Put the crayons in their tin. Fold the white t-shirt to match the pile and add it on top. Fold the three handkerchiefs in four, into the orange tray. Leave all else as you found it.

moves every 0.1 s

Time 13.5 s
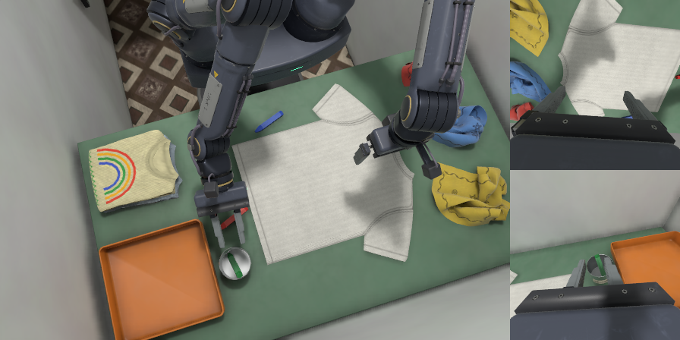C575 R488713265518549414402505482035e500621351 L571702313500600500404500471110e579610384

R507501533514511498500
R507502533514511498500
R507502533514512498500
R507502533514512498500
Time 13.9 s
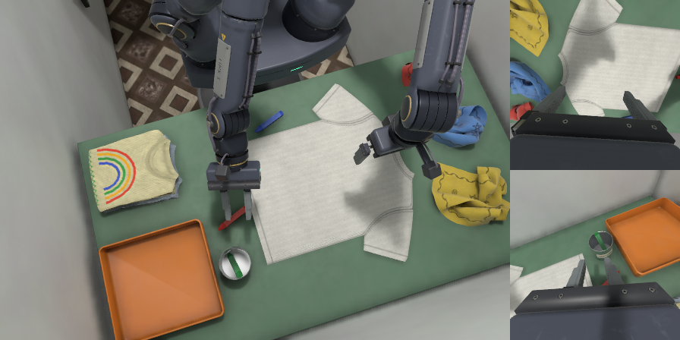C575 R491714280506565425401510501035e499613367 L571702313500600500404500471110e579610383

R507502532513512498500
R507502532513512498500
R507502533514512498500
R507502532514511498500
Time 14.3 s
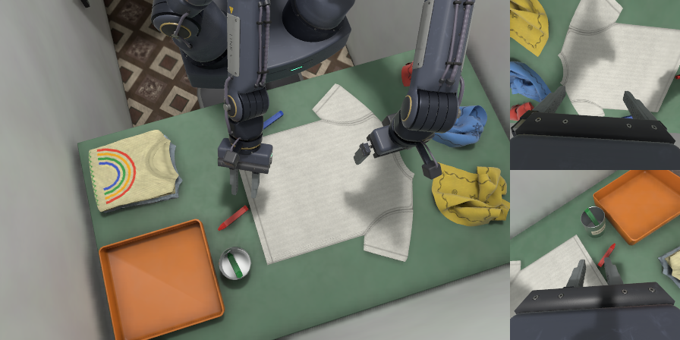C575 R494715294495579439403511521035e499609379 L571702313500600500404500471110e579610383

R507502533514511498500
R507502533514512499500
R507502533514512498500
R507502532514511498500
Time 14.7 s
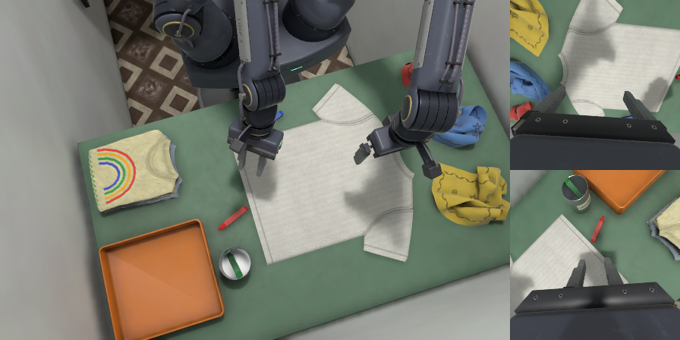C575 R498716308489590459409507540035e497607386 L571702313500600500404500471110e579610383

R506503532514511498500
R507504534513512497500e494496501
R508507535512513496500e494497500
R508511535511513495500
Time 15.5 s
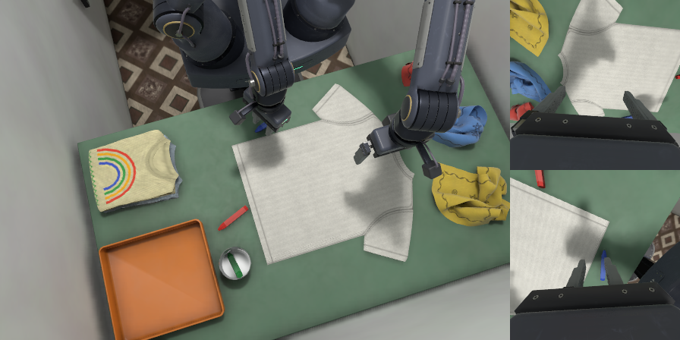C575 R506727340495600494432501574035e494605387 L571702313500600500404500471110e579610383

R507522528506510494500
R504523520504507496500
R502519511502504497500
R500514505
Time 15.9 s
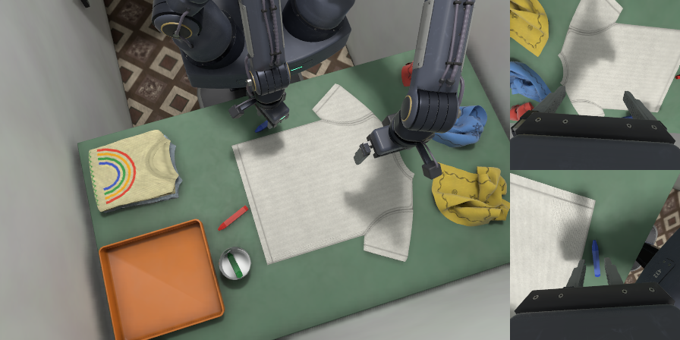C575 R507736347500600500440500580035e497607381 L571702313500600500404500471110e579610383

R500507502
hold
hold
R499499500
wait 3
R499500500
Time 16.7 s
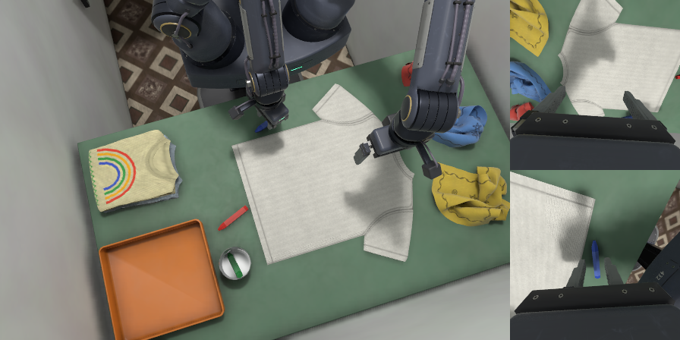C575 R507737347500600500439500580035e497608379 L571702313500600500404500471110e579610383

hold
hold
hold
R500501501
R500504501
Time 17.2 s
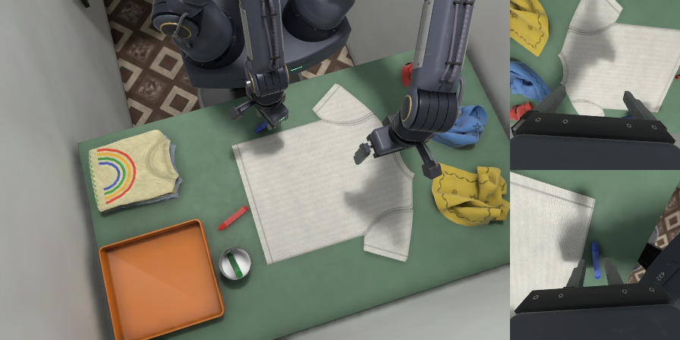C575 R507738347500600500439500580035e497608379 L571702313500600500404500471110e579610383

R499509500
R499513500
R499515501
R499514501
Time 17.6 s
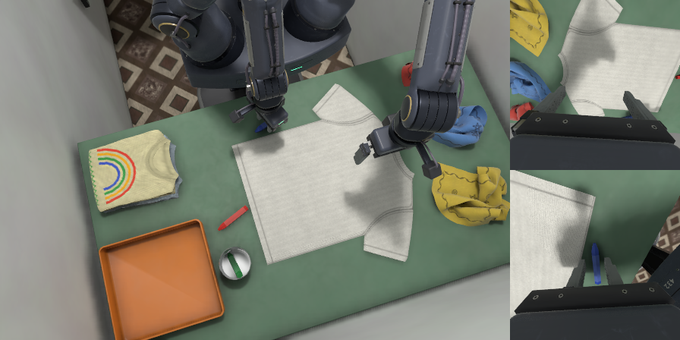C575 R507743347500600500439500580035e500611373 L571702313500600500404500471110e579610383

R499510501
R500506501
R500502501
hold
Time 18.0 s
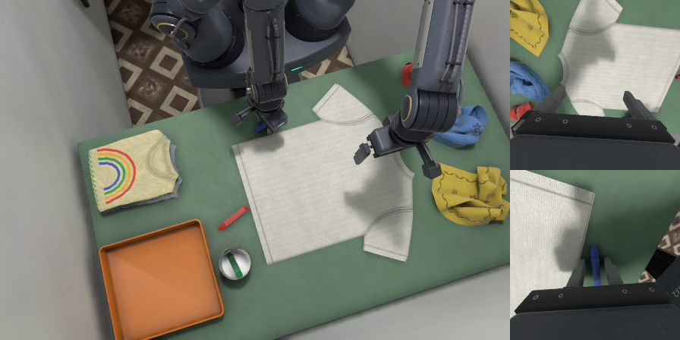C575 R507747347500600500439500580035e502613370 L571702313500600500404500471110e579610383

R499500500
hold
R499499500500500500494
hold
R500500501
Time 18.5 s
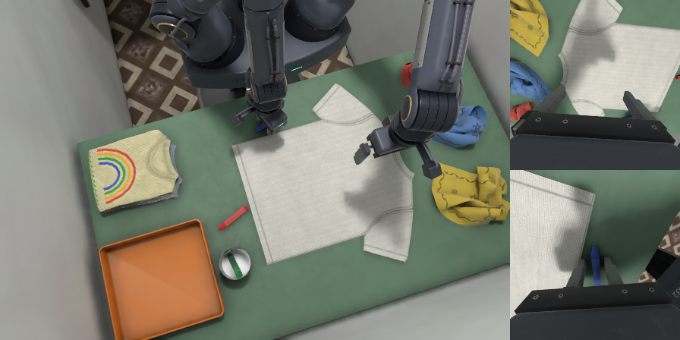C575 R507747347500600500439500580035e502613370 L571702313500600500404500471110e579610383

R500500501
hold
R499499501500500500494
hold
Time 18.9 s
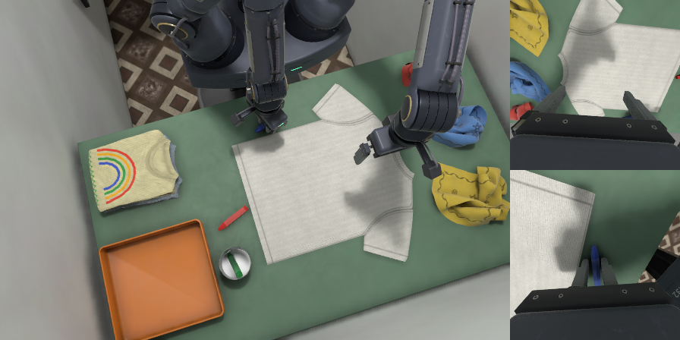C575 R507747347500600500439500580023e502613370 L571702313500600500404500471110e579610383

R499500500500500500494
R500500500
R500499501500500500494
hold
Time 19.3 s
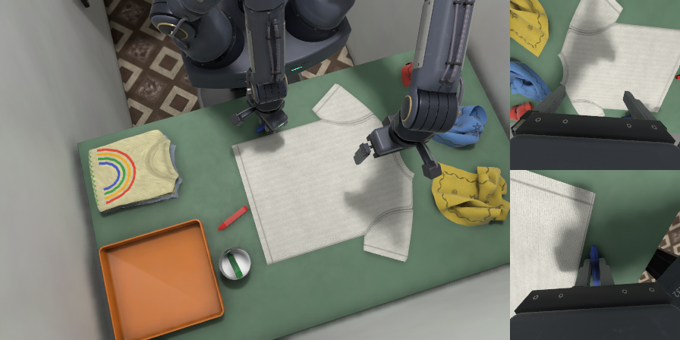C575 R507747347500600500439500580015e502613370 L571702313500600500404500471110e579610383

hold
hold
R499500500500500500495
R499500500500500500504
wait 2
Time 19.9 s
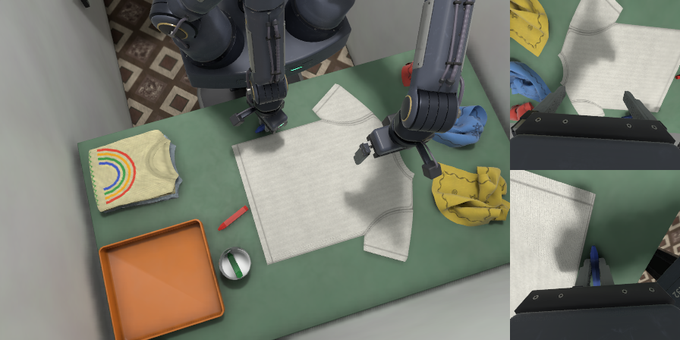C575 R507747347500600500439500580015e502613370 L571702313500600500404500471110e579610383

R500494501
R500487499
R499479496499499500500
R498473492498498501500
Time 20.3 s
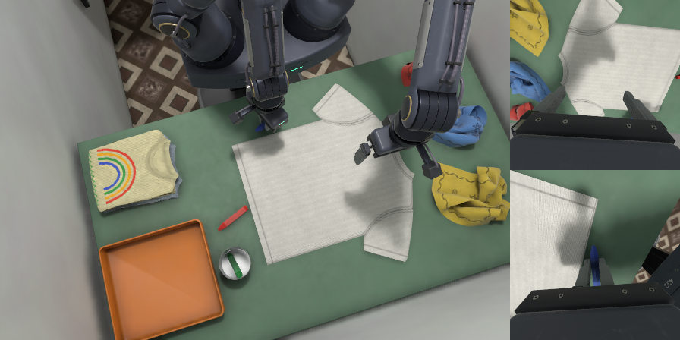C575 R507740345500600499439501579015e499610375 L571702313500600500404500471110e579610383

R497472485496495503500
R495474478494491505500
R493478474492489506500
R492481470490488507500
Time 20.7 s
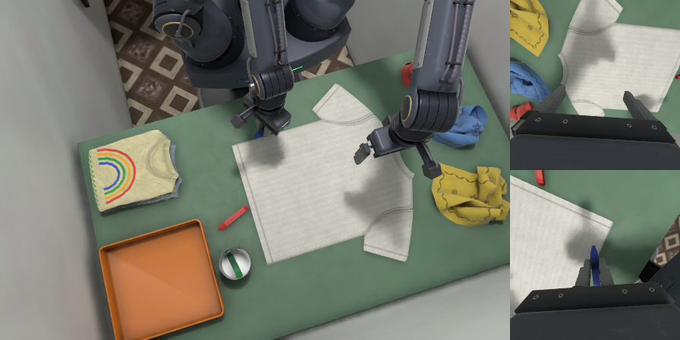C575 R505729335493599488428503569015e497607385 L571702313500600500404500471110e579610383

R491483468490487507500
R491483469490487507500
R491482469490486507500
R491483469490487507500
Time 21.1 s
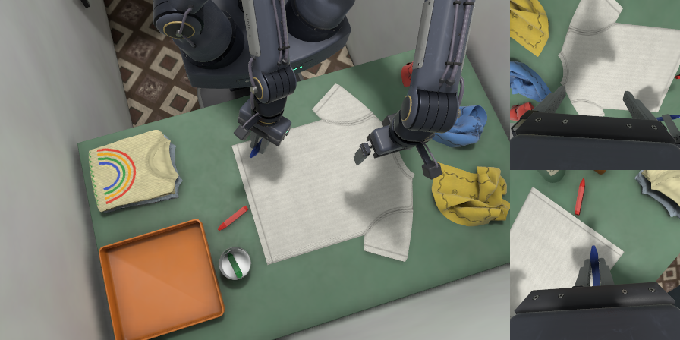C575 R501721320487595472415504552015e498607388 L571702313500600500404500471110e579610383

R491482468490487507500
R491483469490487507500
R492484468489487507500
R493486468489487506500
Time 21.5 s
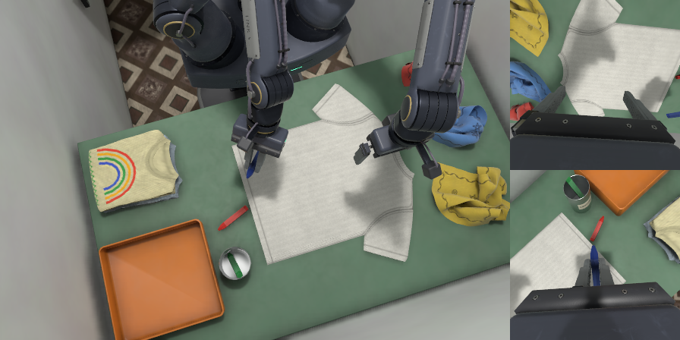C575 R498714306485588455406501534015e499608388 L571702313500600500404500471110e579610383

R493489467488488503500
R494493466487488502500
R495495466486488501500
R496496466486488500500
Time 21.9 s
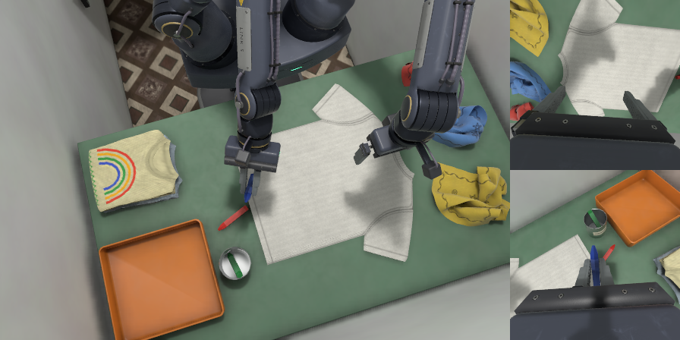C575 R496712290493577436401504515015e501609383 L571702313500600500404500471110e579610383

R495497465486488500500
R495497466487489500500
R496497465486489500500
R496497466486488499500
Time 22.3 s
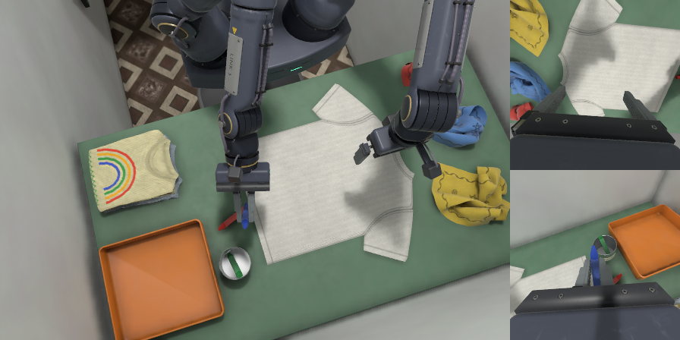C575 R495711276503564424400504499015e502613371 L571702313500600500404500471110e579610384

R496497466486488499500
R495497466487489500500
R496497467487489500500
R496499468487489500500
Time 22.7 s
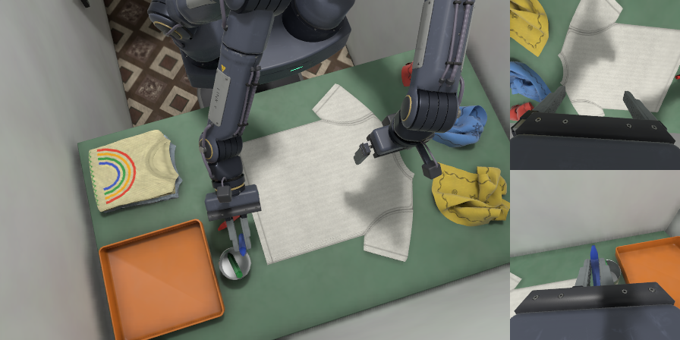C575 R494710261518548414402503481015e501619355 L571702313500600500404500471110e579610384

R497504474490491500500
R498510480493494500500
R499516489496497500500e507524479
R500520495498498500500e510524483
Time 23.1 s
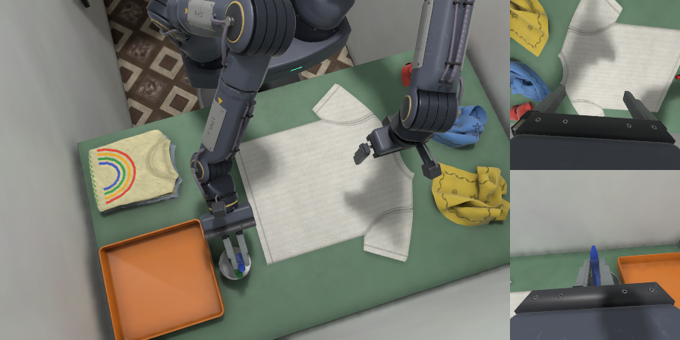C575 R493715251527538411404500471015e502629343 L571702313500600500404500471110e579610384

R500520499
R499519500
R500516500
R500514500
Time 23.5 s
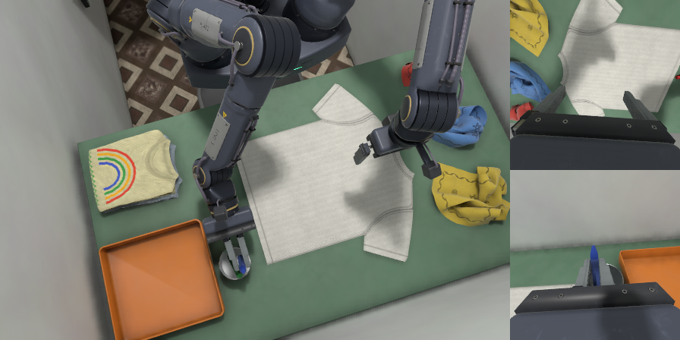C575 R493724251528538412405500470015e505637338 L571702313500600500404500471110e579610384

R500510500
R499506500
hold
hold
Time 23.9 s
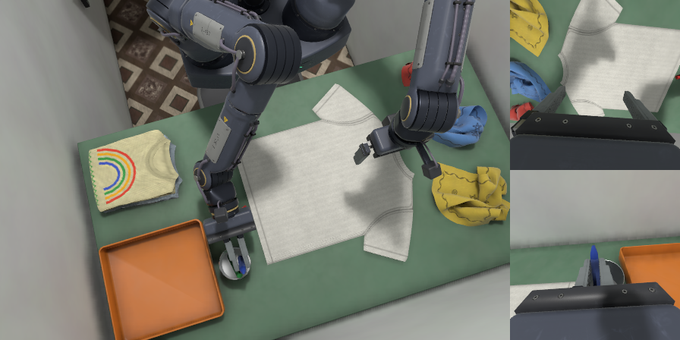C575 R493726251528538412405500470015e505639337 L571702313500600500404500471110e579610384

hold
R500499501
hold
R500499502
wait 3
R500499501500500500520
hold
hold
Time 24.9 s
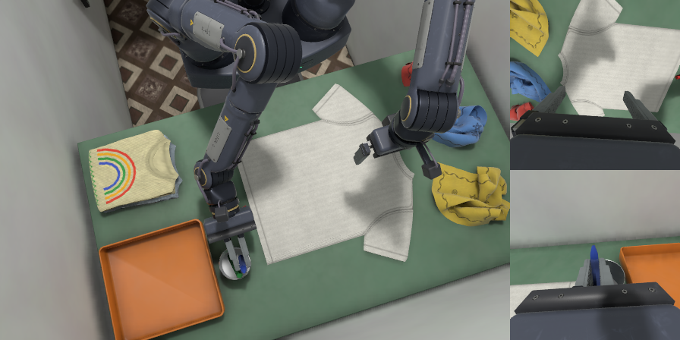C575 R493726251528538412405500470015e505639337 L571702313500600500404500471110e579610384

hold
hold
hold
hold
hold
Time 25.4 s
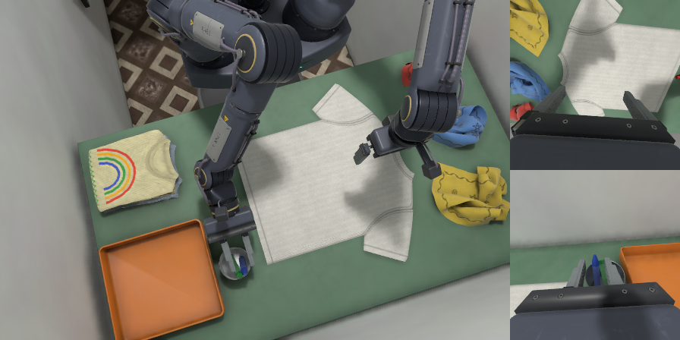C575 R493726251528538412405500470035e505639337 L571702313500600500404500471110e579610384

R499494502
R498488505
R496481509501501499500e498483512
R495478511502503499500e496478517
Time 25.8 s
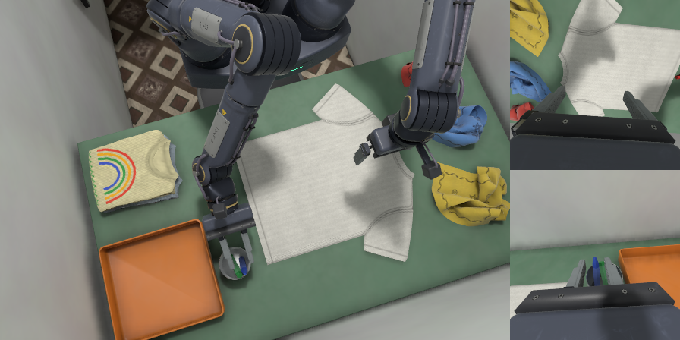C575 R492721253527538412404500471035e504635340 L571702313500600500404500471110e579610384

R496480513505505500500e494474520
R496486513508508499500e493475521
R496494512511510499500e494479520
R496499511513511499500
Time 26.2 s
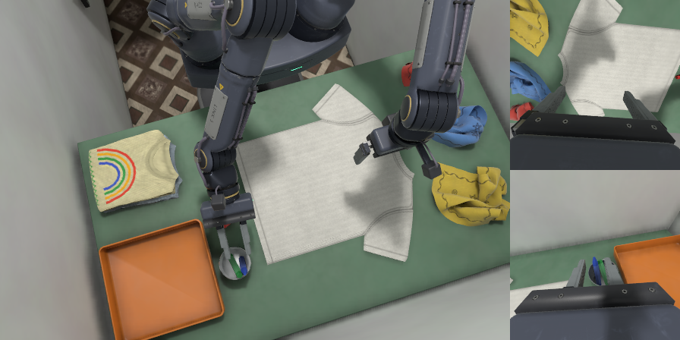C575 R491716258518548414402504482035e502624349 L571702313500600500404500471110e579610384

R497500511513512499500
R497501512513512498500
R497501511513512498500
R496500511513512499500
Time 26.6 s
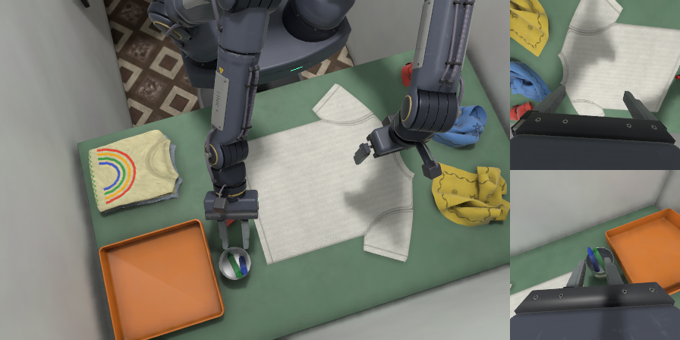C575 R489716263504564423400508501035e497617355 L571702313500600500404500471110e579610384

R496501512513512499500
R497501511513512499500
R497501511514512499500
R496500511513511499500
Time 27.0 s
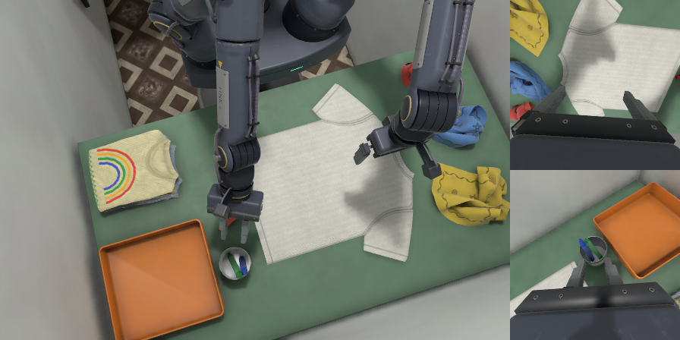C575 R488717267494577436402507519035e494614357 L571702313500600500404500471110e579610384

R496501512513512498500
R496501512513512498500
R496502511514512498500
R496503511513512498500
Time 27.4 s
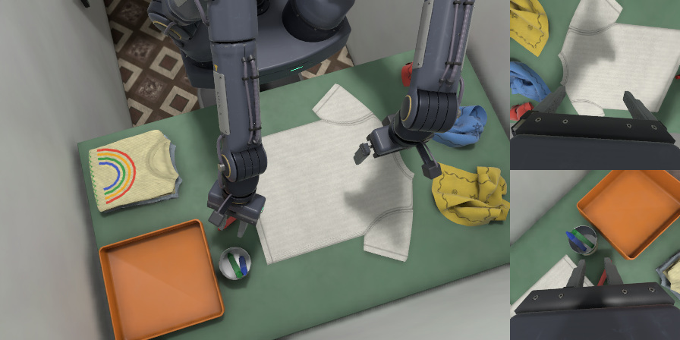C575 R487717272485589457408503539035e490613355 L571702313500600500404500471110e579610384

R496505510512512496500
R497507509511512494500
R496509507510512493500
R496511506510512493500
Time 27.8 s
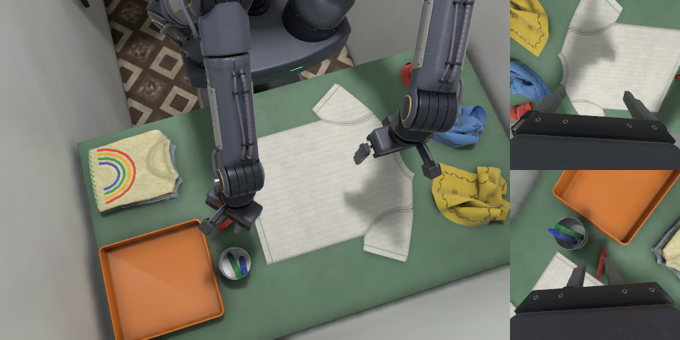C575 R485721276486596476417502556035e486614350 L571702313500600500404500471110e579610384

R497512506510513492500
R497513507510513492500
R497514506509512492500
R497516505508510493500
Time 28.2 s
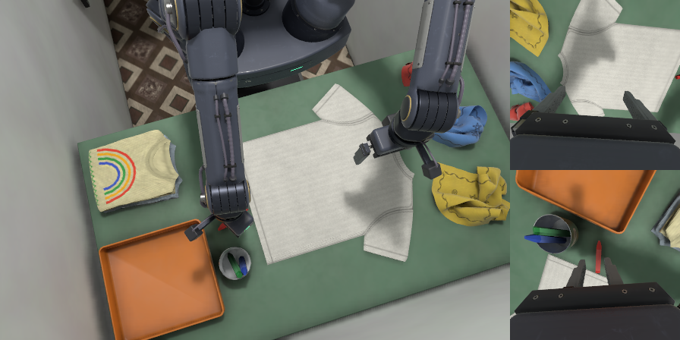C575 R484727278495600493430501571035e482618342 L571702313500600500404500471110e579610384

R497520505506508495500
R499522504504505496500
R499519502502503498500
R499513501
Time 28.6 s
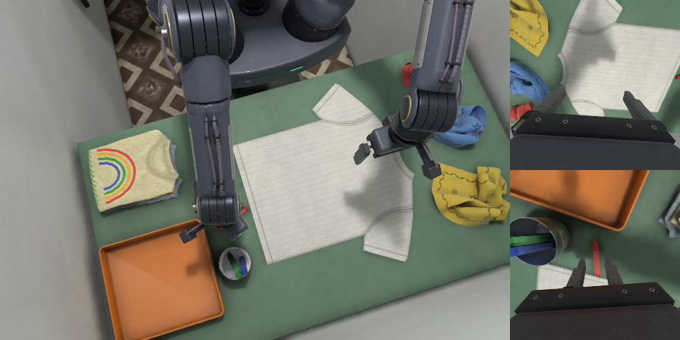C575 R483736279500600500437500577035e480623336 L571702313500600500404500471110e579610384

R500506501
hold
hold
hold
R499502501
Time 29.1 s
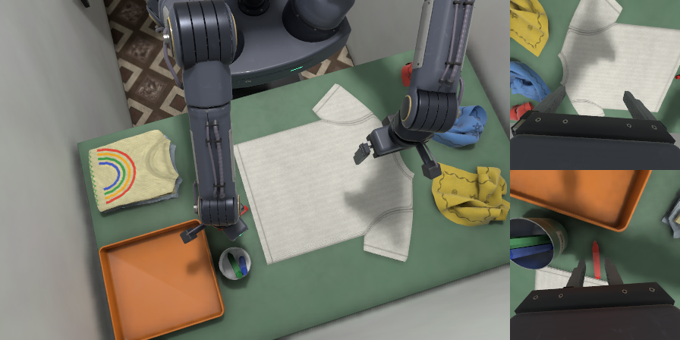C575 R483737279500600500437500577035e481624335 L571702313500600500404500471110e579610384

R499505501
R500509501
R500512501
R499514501
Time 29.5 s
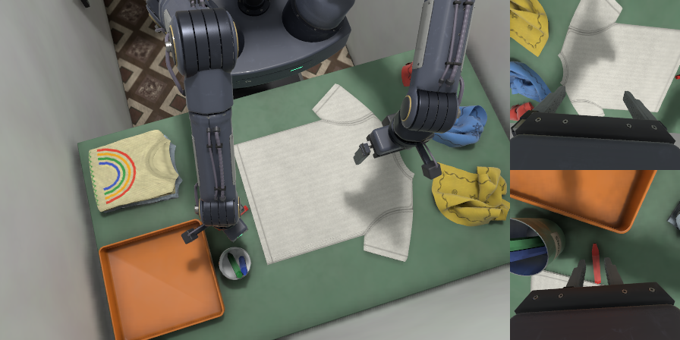C575 R483742279500600500437500577035e481626333 L571702313500600500404500471110e579610384

R499514501
R499510502
R500506502
R500502501
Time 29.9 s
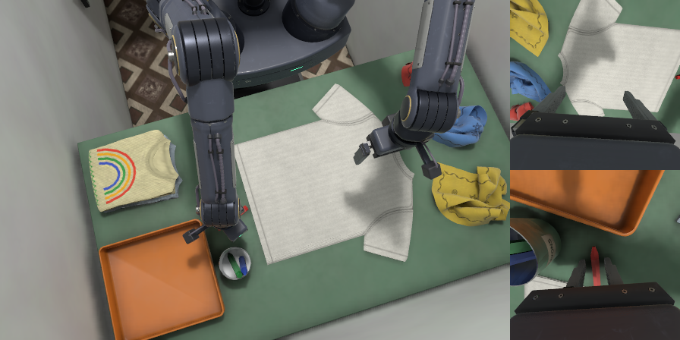C575 R483747280500600500437500577035e481629331 L571702313500600500404500471110e579610384

hold
hold
R500499501499500500494
hold
R500499501500500500500
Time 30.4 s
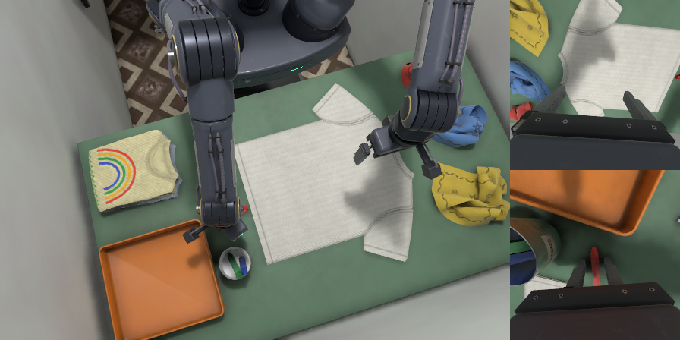C575 R483747280500600500437500577035e481628331 L571702313500600500404500471110e579610384

hold
hold
R500499500500500500494
hold
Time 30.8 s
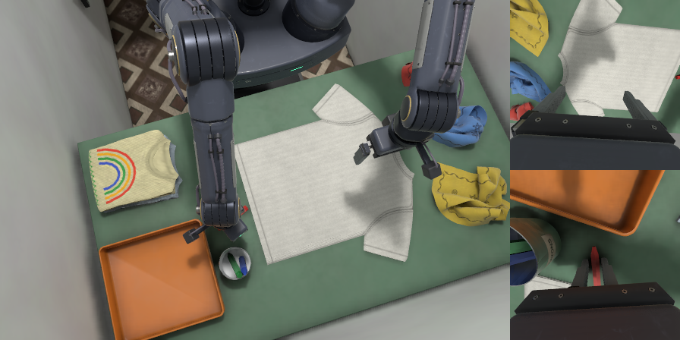C575 R483747279500600500437500577023e482629331 L571702313500600500404500471110e579610384

R499500501500500500494
hold
R500499501500500500494
hold
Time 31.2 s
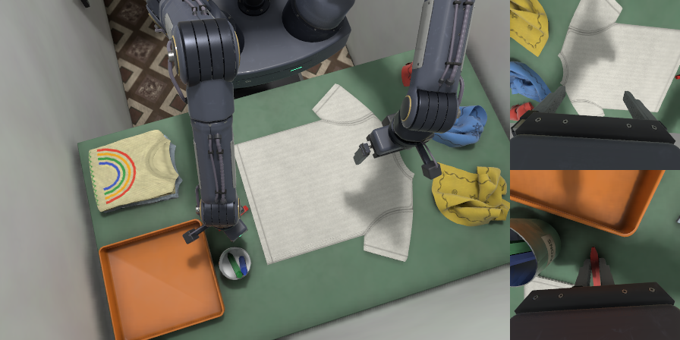C575 R483747279500600500437500577015e481629331 L571702313500600500404500471110e579610384

hold
hold
R500499501500500500495
R500500501500500500504
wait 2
R500494501
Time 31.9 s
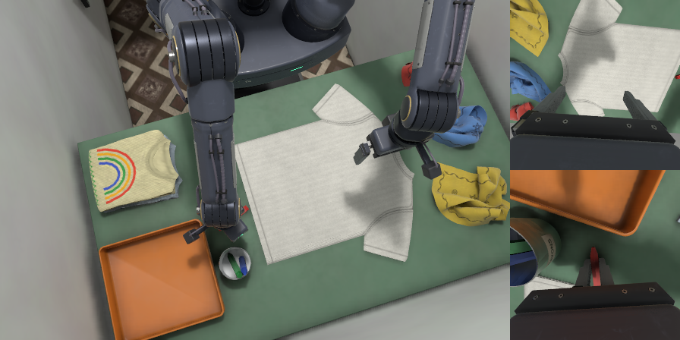C575 R483747279500600500437500577015e482629331 L571702313500600500404500471110e579610384

R500487501
R500477500
R499470500499499500500
R499467499498497501500
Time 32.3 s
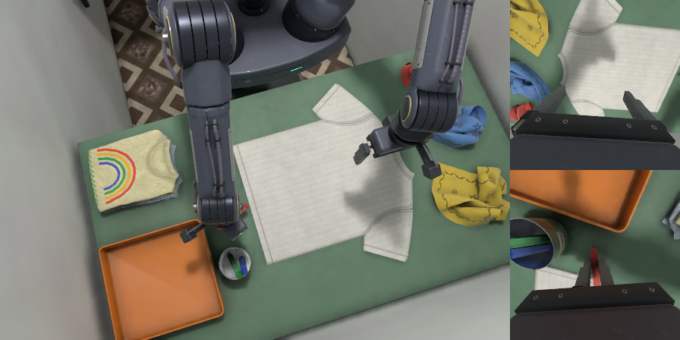C575 R483736279500600499436501577015e480623335 L571702313500600500404500471110e579610384

R500469498497495503500
R500473496494493504500
R499480495492490506500
R498484494491489507500
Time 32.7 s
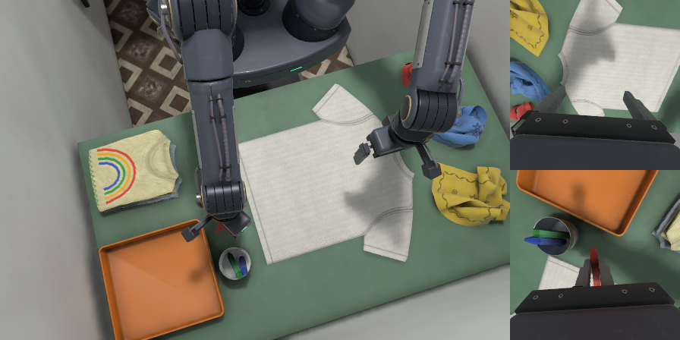C575 R483725277493599489426503568015e481617343 L571702313500600500404500471110e579610384

R499485494490488507500
R498484494490487507500
R499484495490487507500
R499485495490488507500
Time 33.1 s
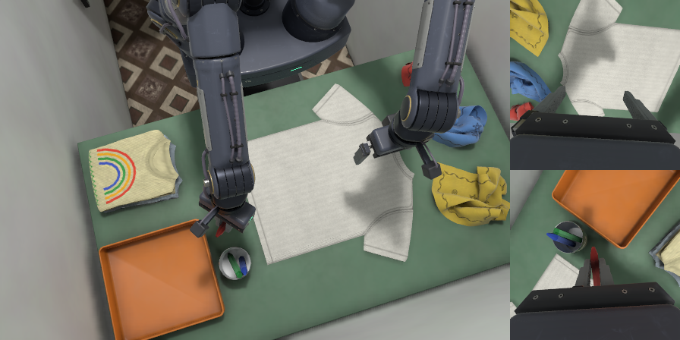C575 R483719274487595472414504551015e483613350 L571702313500600500404500471110e579610384

R498485494490488506500
R498485493490488506500
R498486493490488506500
R500488493490488506500
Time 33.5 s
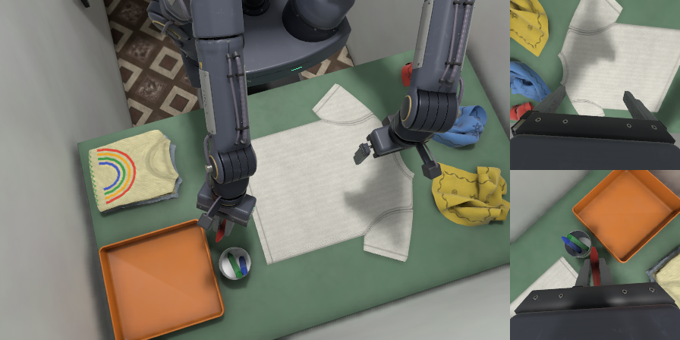C575 R482713271486588455406502534015e485610356 L571702313500600500404500471110e579610384

R500491491489489504500
R500494489487489502500
R500496488487489501500
R500496487487489501500
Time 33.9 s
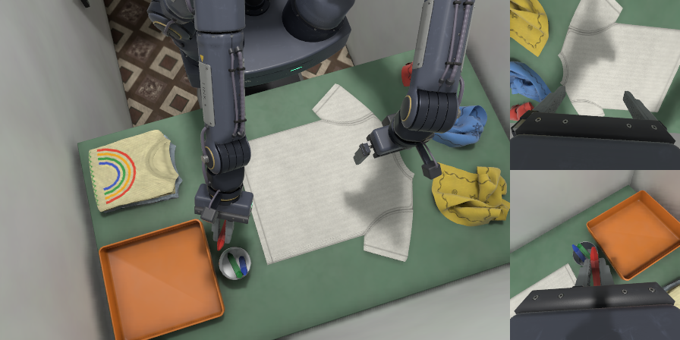C575 R482710265492578438402504517015e486610358 L571702313500600500404500471110e579610383

R501496487487488500500
R501497487487488500500
R500497487487489500500
R500497488487489500500
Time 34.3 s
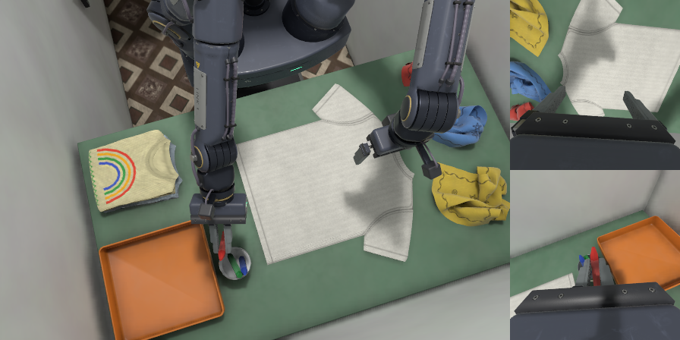C575 R483710260503566425400505501015e487612355 L571702313500600500404500471110e579610384

R501496488487489500500
R501497487487489500500
R501497487486489500500
R501498488487489500500
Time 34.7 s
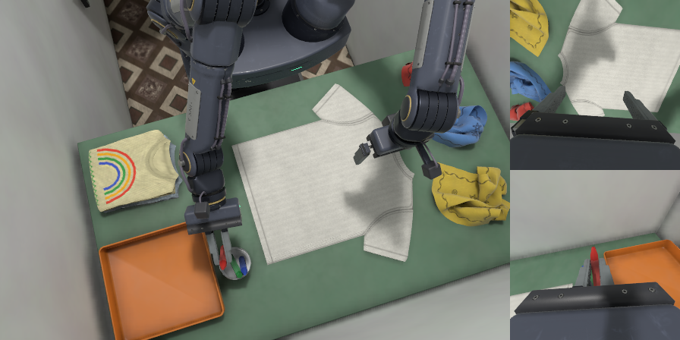C575 R483708253518547414402503481015e488616348 L571702313500600500404500471110e579610384

R501500489489490500500
R500507491492492500500e504519479
R500513494494495500500
R500518497
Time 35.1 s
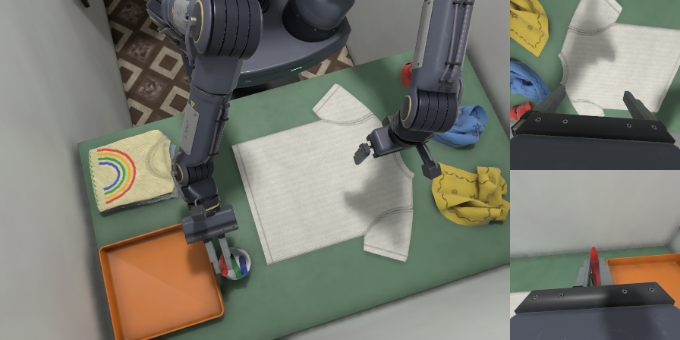C575 R484713249527538411404500471015e490624340 L571702313500600500404500471110e579610384

R501521498
R501520499
R500518500
R500515500
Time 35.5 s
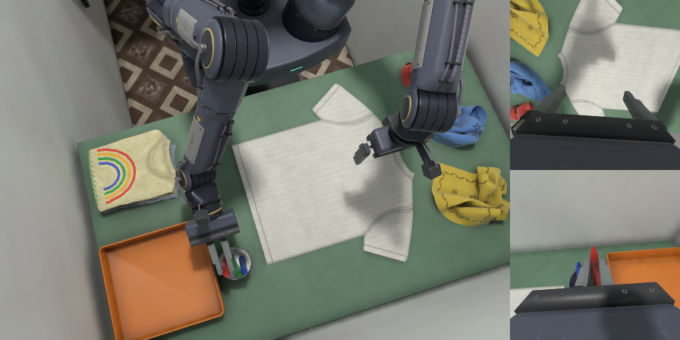C575 R484722249527538411404500471015e492632334 L571702313500600500404500471110e579610384

R500514500
R499509500
R500505501
R500502501
